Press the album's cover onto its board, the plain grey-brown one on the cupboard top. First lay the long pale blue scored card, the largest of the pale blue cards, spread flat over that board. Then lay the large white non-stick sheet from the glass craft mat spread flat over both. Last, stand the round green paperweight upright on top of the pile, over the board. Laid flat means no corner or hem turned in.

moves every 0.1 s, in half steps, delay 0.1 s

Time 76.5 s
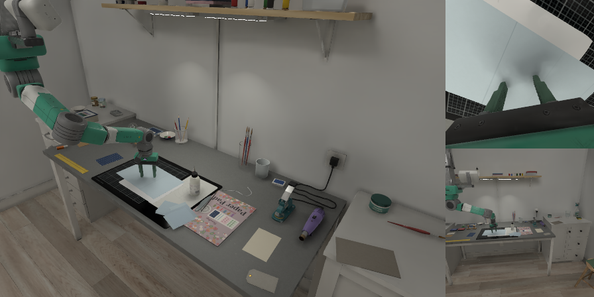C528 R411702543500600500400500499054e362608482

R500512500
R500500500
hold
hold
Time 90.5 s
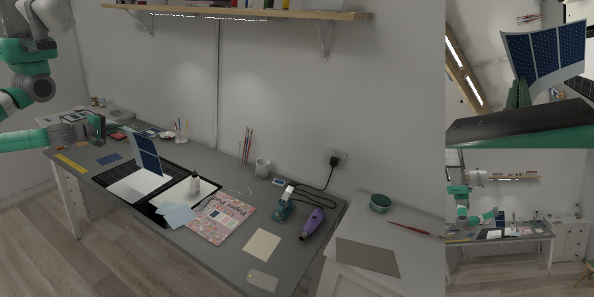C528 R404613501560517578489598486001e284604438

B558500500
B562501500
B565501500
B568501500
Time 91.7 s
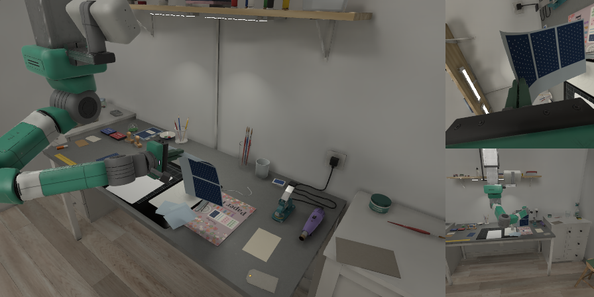C528 R474613447560517578489598486001e351604386

B576501501
B577501501
B576501500
B573500500
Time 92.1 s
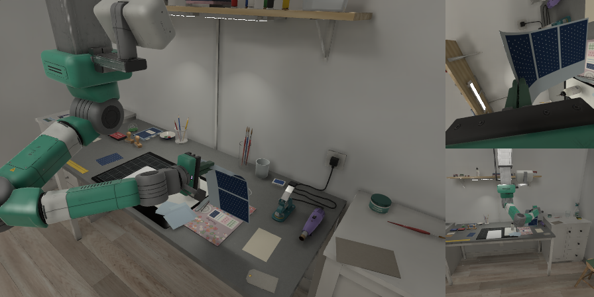C528 R497613430560517578489598486001e377604366

B570500500
B567501501
B566501500
B562500500
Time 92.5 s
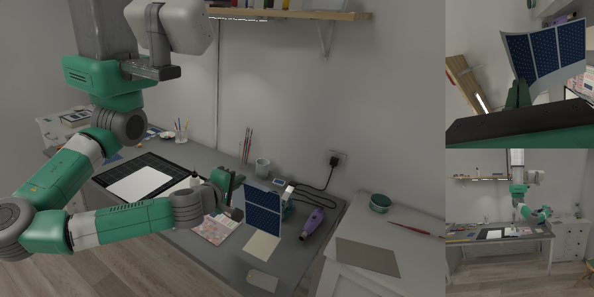C528 R520613412560517578489598486001e401604348

B559500500
B556501501
B552501500
B547500500
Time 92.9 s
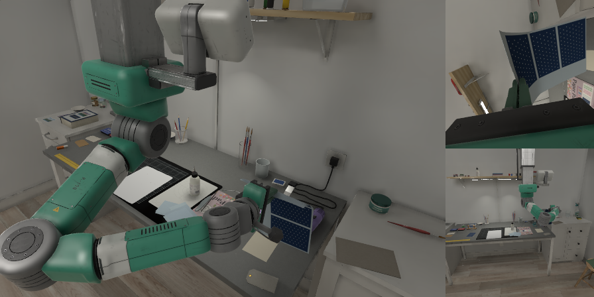C528 R543613395559517579489598486001e421604333

B541500500
B537500500
B532500500
B527500500
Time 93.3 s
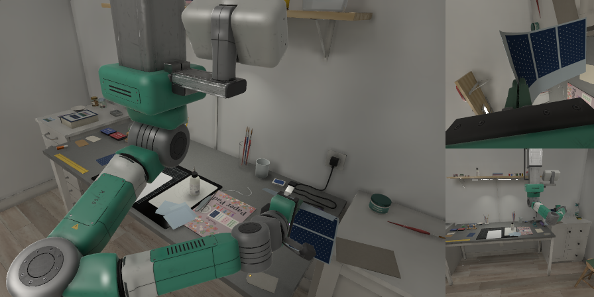C528 R556613385559517579489598486001e435604322

B521501500
B516501500
B510500500
B505499500
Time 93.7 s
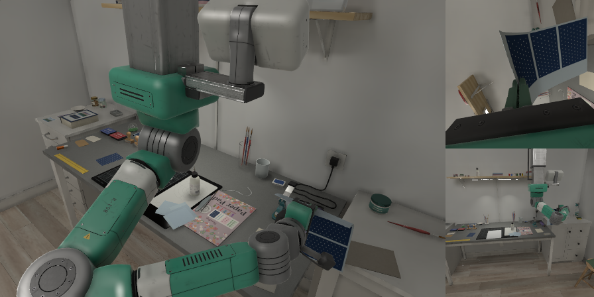C528 R563613380559517579489598486001e443604317

hold
hold
hold
hold
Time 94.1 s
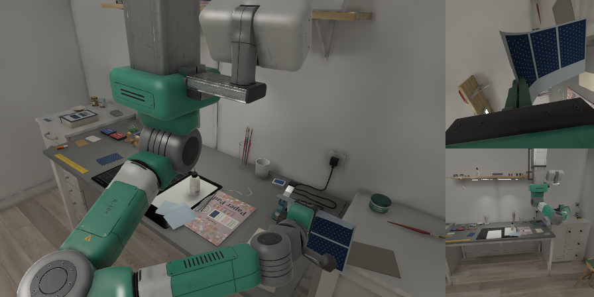C528 R563613380559517579489598486001e443604316

hold
hold
hold
R517500513500498500500
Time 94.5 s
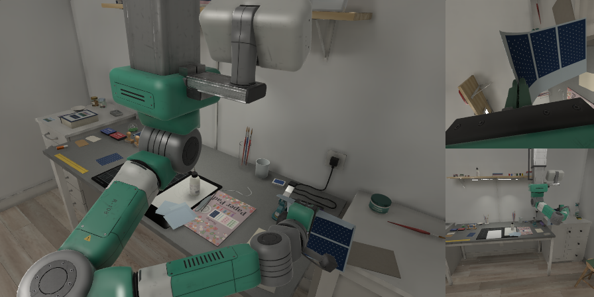C528 R563613380559517579489598486001e443604316

R536498528498496501500
R562496546497492502500
R576496559494490502500e618470468
R586498569494488502500e635468475
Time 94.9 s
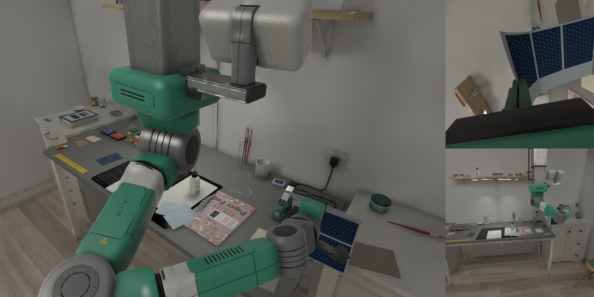C528 R571612386556519581489598484001e453603312

R589498571494490502500e639470487
R592496571495490504500e640470498
R592496571494490502500e640472511
R592496571496488501500e639474524
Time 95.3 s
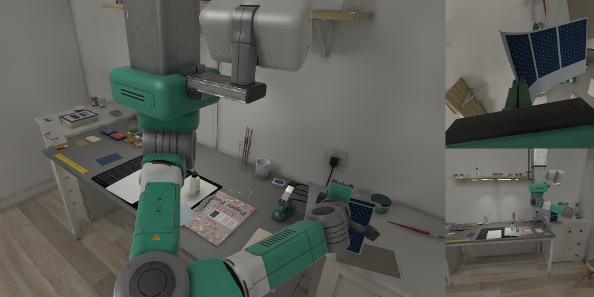C528 R589612400548524584488597479001e481597309

R592496571494488502500e635478535
R591496572495490504500e626482543
R593496573494490502500e625484554
R593498573494488502500
